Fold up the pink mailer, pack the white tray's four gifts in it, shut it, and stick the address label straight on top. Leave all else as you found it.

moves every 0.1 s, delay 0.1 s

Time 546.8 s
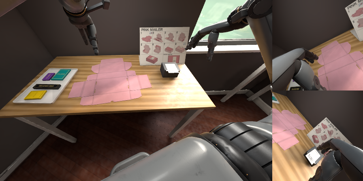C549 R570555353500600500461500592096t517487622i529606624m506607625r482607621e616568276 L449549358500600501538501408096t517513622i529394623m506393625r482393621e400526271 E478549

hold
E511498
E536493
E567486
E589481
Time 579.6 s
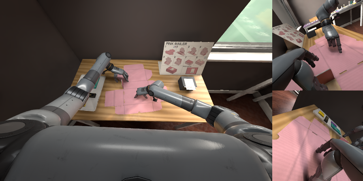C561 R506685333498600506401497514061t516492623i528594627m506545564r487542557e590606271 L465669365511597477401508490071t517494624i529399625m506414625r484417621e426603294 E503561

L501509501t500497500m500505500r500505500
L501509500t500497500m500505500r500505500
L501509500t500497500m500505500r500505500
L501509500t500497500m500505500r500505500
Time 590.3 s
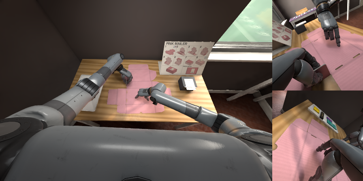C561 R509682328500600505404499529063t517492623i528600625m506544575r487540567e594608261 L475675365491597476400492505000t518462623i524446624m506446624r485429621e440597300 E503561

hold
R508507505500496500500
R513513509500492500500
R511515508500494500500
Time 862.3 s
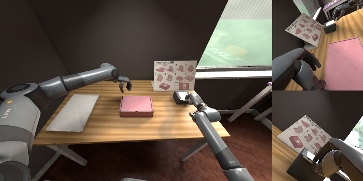C541 R601639377499577564499436577002t517539622i524557624m506558624r487555621e593620239 L477620386502600493418498443037t517481624i526428625m506427624r485427621e403562305 E506541

R500480491t500506498i499493498m500497499 L521504510510509503500i500498500
R500480491t500507497m500497499 L513502506507505502500
R501481492t501508497 L505501502
R500481492t501509497i500494498m500496499
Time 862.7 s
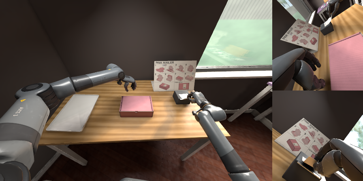C541 R601631374499577564499436577000t517541622i524553624m506556624r487552620e595619236 L486622391498600506411501454035t517479624i526428625m506427625r485427621e409564309 E506541

R500481492t501510497 L499500500500500500500
R500480494t501511496i499493497m500496498
R500481495t501512496i499492497m500495498r500499500
R500481496t502513495i499491496
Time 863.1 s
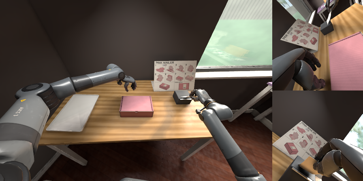C541 R601622370499577564499436577000t517541622i524553624m506555624r487552620e598617234 L486622391498600507411501454035t517479624i526427625m506427625r485427621e409564309 E506541

R501480496
R500480497m500494497r500499500
R496480497i499492497
R477478498
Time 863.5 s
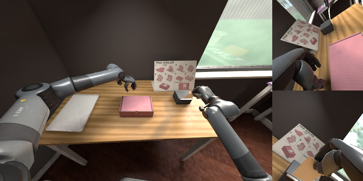C541 R601614369499577564499436577000t517541622i524553624m506555624r487551620e601615233 L486622391498600507411501454035t517479624i526427625m506427625r485427621e409564309 E506541

R455476498500501500500
R443476499
R441478499
R441483498
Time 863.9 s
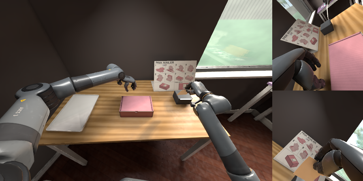C541 R585605368500577564499436577000t517541622i524553624m506554624r487550620e594619237 L486622391498600507411501454035t517479624i526427625m506427625r485427621e409564309 E506541

R440487498
R439491498
R439495498
R438498498
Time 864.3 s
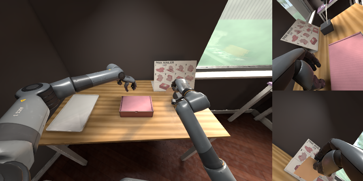C541 R560599367500577564500436577000t517541622i524553624m506554624r487550620e581625245 L486622391498600507411501454035t517479624i526427625m506427625r485427621e409564309 E506541

R438502498
R439507498500500500500e477503511
R440511497e492497514
R442515497e494496515
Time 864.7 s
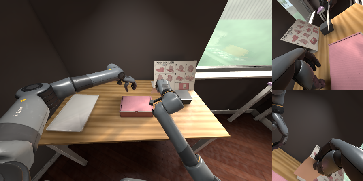C541 R530601366500577564500436577000t517541622i524553624m506554624r487550620e567628250 L486622391498600507411501454035t517479624i526427625m506427625r485427621e410564309 E506541

R442518498e493495517
R443521498500500500500e495492522
R448522498e496491523
R468515498e498494515
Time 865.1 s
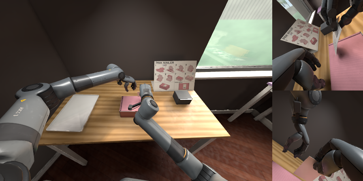C541 R506609365501577564500436577000t517541622i524553624m506554624r487550620e565626258 L486622391498600507411501454035t517479624i526427625m506427625r485427621e409564309 E506541

R489505499
hold
hold
hold
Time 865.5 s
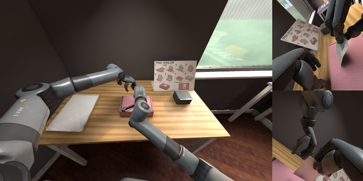C541 R500612365501577564500436577000t517541622i524553624m506554624r487550620e564624262 L486622391498600507411501454035t517479624i526427625m506427625r485427621e409564309 E506541

Rt501512496m500493497r500499500
hold
L500501500
L500501500
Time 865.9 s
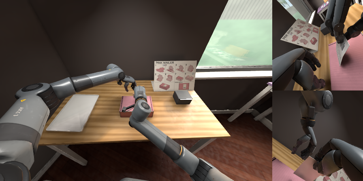C541 R500612365501577564500436577000t517541623i524553624m506554624r487549620e564624262 L486622391498600507411501454035t517479624i526427625m506427625r485427621e409564309 E506541

hold
hold
R500504508
R501507517
R501508519
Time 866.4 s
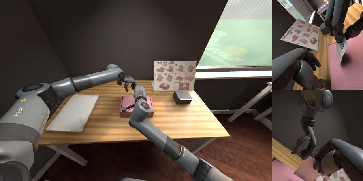C541 R500612366501577564500436577000t517541623i524553624m506554624r487549620e564624262 L486622391498600507411501454035t517479624i526427625m506427625r485427621e409564309 E506541

R501509516
R501510506501499500500
R501511497
R501513489
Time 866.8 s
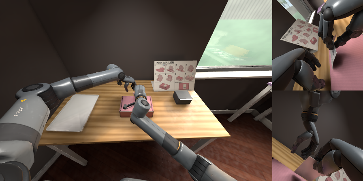C541 R501616373501577564500436577000t517541623i524553624m506554624r487549620e563623264 L486622391498600507411501454035t517479624i526427625m506427625r485427621e409564309 E506541

R500514486
R499516485
R499516486
R500517487e506504489
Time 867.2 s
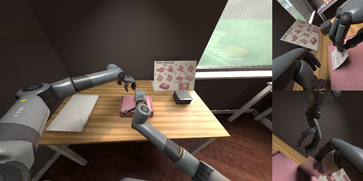C541 R501622367500576564500436576000t517541623i524553624m506554624r487549620e565625259 L486622391498600507411501454035t517479624i526427625m506427625r485427621e409564309 E506541

R501518488e506503490 Le500496501
R501519490e504503490
R500518492m500493496r500499500e502502491
R499512496
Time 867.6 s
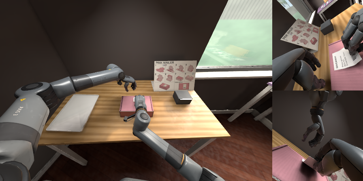C541 R501630362500576564500436576000t517541623i524553624m506554624r487549620e567627254 L486622391498600507411502454035t517479624i526427625m506427625r485427621e409563309 E506541

hold
hold
hold
L517511491
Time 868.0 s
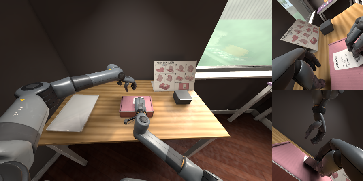C541 R501633361500576564500436576000t516541623i524553624m506553624r487548620e567627253 L486622391498600507411501454035t517479624i526427625m506427625r485427621e409563309 E506541

L534523482
L537526481
L529522485500499500500
L517519490
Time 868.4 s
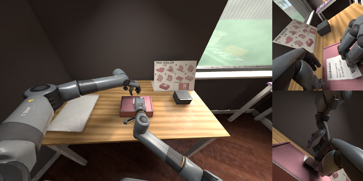C541 R500633361500576564500436576000t516541623i524553624m506553624r487548620e567627253 L496630386498600507411501454035t517479624i526427625m506427625r485427621e413567310 E506541

L507516495
L501514498
L500513499
L499511499
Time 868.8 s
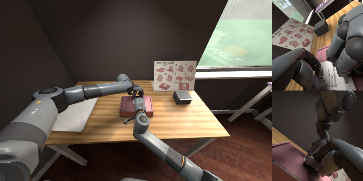C541 R501633361500576564500436576000t516541623i524553624m506553624r487548620e567627253 L501636383498600507412502453035t517479624i526428624m506427625r485427621e415571311 E506541

L499510499
R500501501
Li500499501
Lt501499500
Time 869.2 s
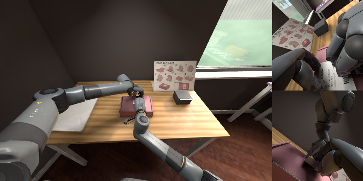C541 R501633362500576565500435576000t516541623i524553624m506553623r487548620e567627253 L501637384498600507412502453035t516480624i526428624m506427625r485427621e416571311 E506541

L499508499
L498507499
Lt502498500
Li500498501
